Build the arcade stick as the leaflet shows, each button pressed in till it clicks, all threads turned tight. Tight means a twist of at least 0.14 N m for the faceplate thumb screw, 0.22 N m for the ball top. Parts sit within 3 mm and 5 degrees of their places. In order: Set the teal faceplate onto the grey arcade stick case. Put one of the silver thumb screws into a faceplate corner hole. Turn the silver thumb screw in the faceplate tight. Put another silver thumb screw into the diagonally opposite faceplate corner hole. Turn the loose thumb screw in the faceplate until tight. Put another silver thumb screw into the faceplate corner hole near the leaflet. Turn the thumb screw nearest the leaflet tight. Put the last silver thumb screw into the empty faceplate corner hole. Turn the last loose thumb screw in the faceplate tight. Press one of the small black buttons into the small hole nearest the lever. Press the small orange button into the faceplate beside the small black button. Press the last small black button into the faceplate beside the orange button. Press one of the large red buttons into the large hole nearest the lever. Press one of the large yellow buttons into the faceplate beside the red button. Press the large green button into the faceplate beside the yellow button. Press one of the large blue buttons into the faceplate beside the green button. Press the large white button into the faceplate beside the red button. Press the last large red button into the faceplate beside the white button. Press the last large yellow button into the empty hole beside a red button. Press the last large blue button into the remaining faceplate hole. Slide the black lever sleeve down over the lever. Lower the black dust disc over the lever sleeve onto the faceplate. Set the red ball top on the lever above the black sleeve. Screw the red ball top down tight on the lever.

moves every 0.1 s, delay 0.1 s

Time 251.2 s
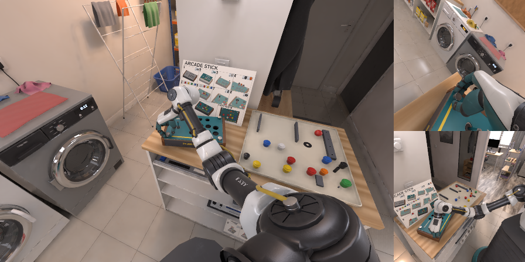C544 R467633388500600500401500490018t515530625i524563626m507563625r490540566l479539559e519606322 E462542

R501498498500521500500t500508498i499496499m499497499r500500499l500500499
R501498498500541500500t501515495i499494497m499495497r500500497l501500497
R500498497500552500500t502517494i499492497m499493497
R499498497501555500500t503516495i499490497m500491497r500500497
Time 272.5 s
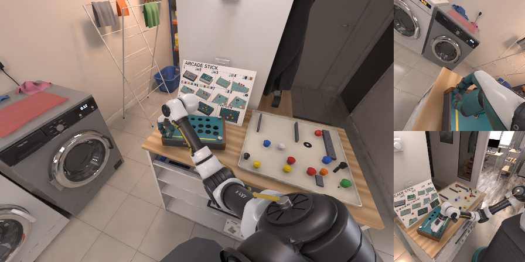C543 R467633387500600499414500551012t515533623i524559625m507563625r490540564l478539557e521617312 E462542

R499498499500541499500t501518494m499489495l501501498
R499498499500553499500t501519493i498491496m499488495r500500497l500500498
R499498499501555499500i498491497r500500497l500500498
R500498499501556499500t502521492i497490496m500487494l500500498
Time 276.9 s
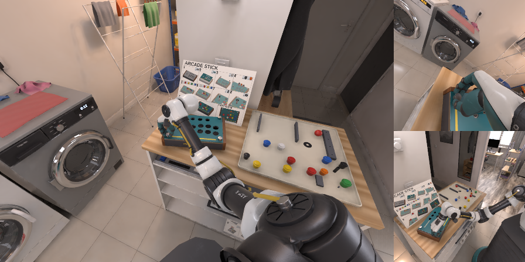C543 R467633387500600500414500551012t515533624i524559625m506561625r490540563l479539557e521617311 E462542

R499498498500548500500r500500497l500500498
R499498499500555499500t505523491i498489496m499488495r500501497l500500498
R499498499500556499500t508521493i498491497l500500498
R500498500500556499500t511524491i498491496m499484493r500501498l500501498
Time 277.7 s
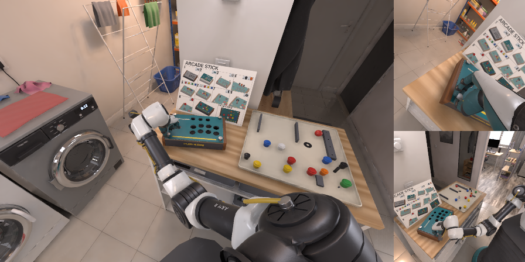C543 R466633388499600500524500597006t516537623i523551623m505564626r490542557l479541552e497617299 E462542

R504498497500546499500t498520491i498492497m502481492l500501499
R502497495500526499500t497519491i498489496r499501499
hold
hold
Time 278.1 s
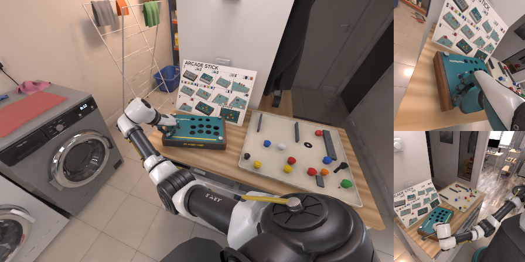C544 R467633388500600501574499567000t523542621i523553624m505560626r490542556l478542551e488607303 E462542

Rt495517493i497491497m498484493
Rt496514494i497492497m498485493
Rt495507497i498497498m499490495r500499502l500499501
Rt492493501i500508500m501500498r501498506l501499503
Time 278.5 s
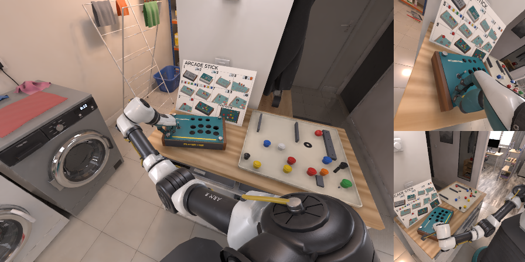C544 R467633388500600501575499566000t524542622i524552625m505561626r489543556l478542551e488607304 E462542

Rt491484503i500516502m501507499l501497506
Rt490482503i500512501m500508499r500499504l501498507
Rt491483501i500510500m500507499r500500502
Rt497493500i500504500m500503500r500500502l500500503
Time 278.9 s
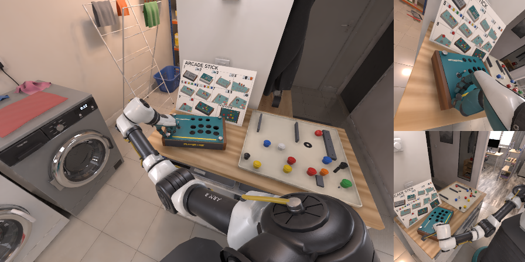C544 R467633387500600500575499566021t517530624i524565626m507567625r490541561l479539556e488607304 E462542

Rt500499500r500500502
R500498500t501502500m500499500r500500502
R500492499r500500502
R500484498r500500502
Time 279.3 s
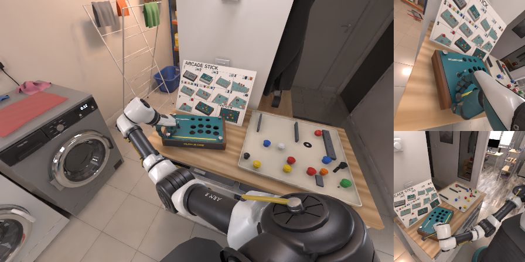C543 R467633388500600500575500566031t514523624i524569626m507570625r490540564l478539559e488607304 E462542

R500480498
R499481499
R500487499
hold
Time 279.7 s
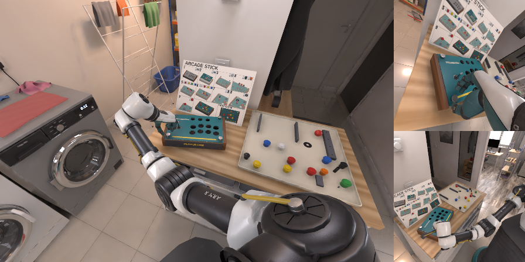C543 R467627388500600500575500566030t514524624i524569626m506569625r490540566l478539559e487605305 E462542

hold
hold
hold
Rt500497501i499505501m499496498
Rt500486502i497517502m499484487
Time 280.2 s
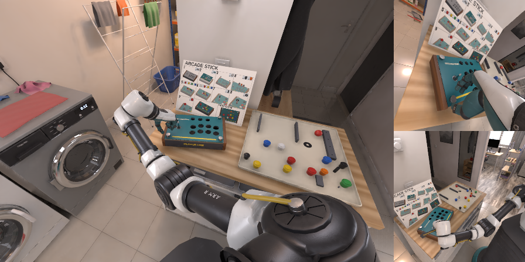C543 R467626388500600500575500567030t514524624i524569626m506569625r490540566l478539559e487605306 E462542

Rt500474501i496528500m499474467
Rt501470499i494527498m500480461
Rt501476497i494521496m501491468
Rm501499480
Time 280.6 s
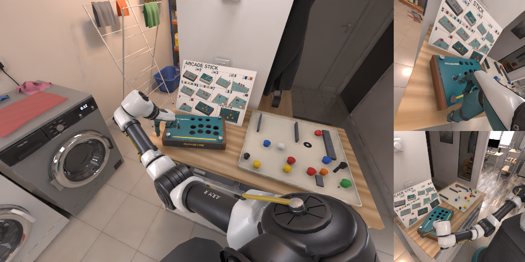C543 R467626388500600500575500567059t515497625i519599626m505544589r490540566l478539559e487605306 E462542

hold
Rm500500495
R501497498500499500500t500504501i500495502
R507492497500493500500t500511501i500488502m500500499
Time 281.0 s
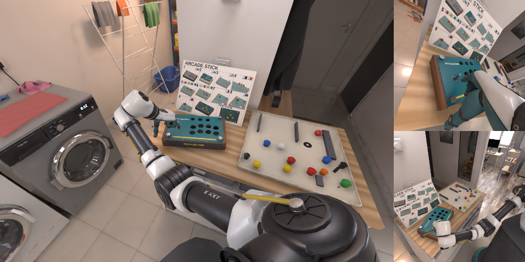C543 R467626388500600500575500567071t515488623i516606624m506544575r490540566l478539559e487605306 E462542

R516486496500486500500t500514501
R527486495500482500500t500512498i500487497
R536490493500480500500t500510493i500490491
R542497493500480500500t500511486i500488485
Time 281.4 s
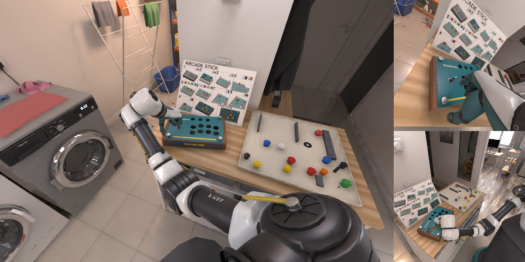C543 R474622387500600500561500579048t515504624i516590624m506544574r490540566l478539559e491610304 E462542

R545500492500481500500t500511485i500489485
R546504492500481500500t501511488i501490490
R546508492500481500500t501512494i501490496
R543514492500481500500i501490499
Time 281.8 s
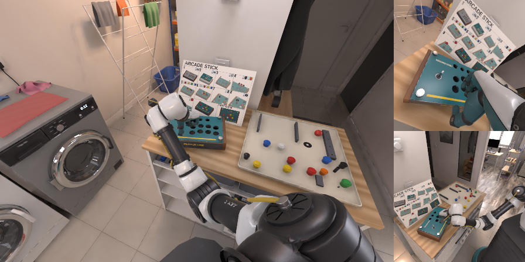C543 R492623384500600500538500593027t516517608i516575608m506544574r490540566l478539559e509620303 E462542

R537519493500482500500t501506499i501495500
R526522494500485500500t501506500i501495500
R514521496500489500500t500499499i501497499m500500499
R504514497500494500500t500498500i500498500m500499500
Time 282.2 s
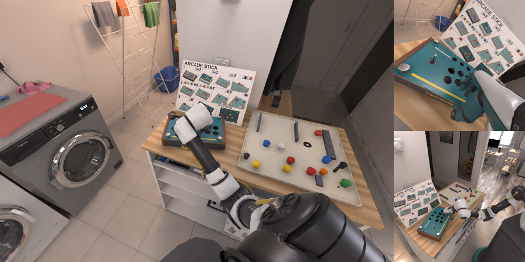C543 R504632382500600500516500599014t517526607i518567608m506544574r490540566l478539559e534626300 E462542

Rt500501500m500500501
Rm500500501
Rt500501500i500498500
Rt500506497i501492497m500500498r500500498l500500499
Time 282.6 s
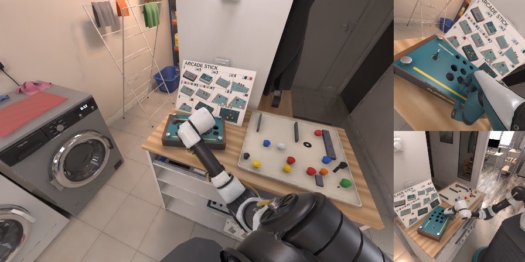C543 R505634382500600500512500599012t517527607i517566608m506543575r490540566l478539559e539627299 E462542

Rt500502499i500498499m500500499r499500500l501500500 B501501497
R500498499t500501500i500502500m500501500r500500501 B503503486
Rm500500501l500500501 B507506472
B511509457
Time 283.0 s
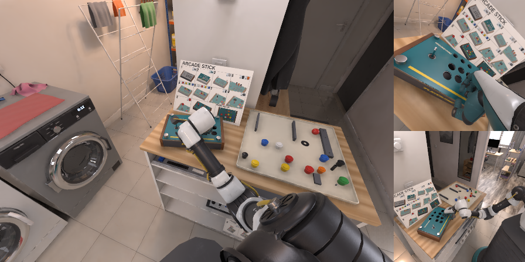C543 R505634382500600500512500599010t517529606i518564607m506544574r490540566l479539559e538627299 E462542

B514511445
B516513435
B517514429
B518515426
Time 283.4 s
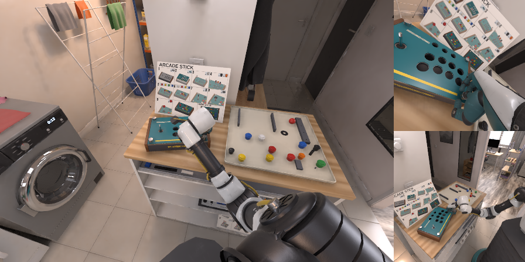C543 R505634382500600500512500599011t517528606i518566607m506543574r490540566l478539560e538627299 E462542

B518515426
B517514430
B516512438
B513511448
